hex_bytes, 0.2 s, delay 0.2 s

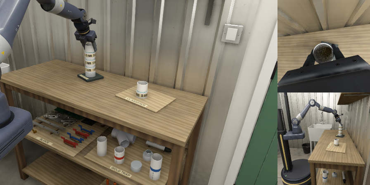R -270 304 1257, 16 86 48, 95 0 -30, 55. Base. Camera 490, 3 42 91, 100 -7 0

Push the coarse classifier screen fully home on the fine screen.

8008008008008008004B2800800800
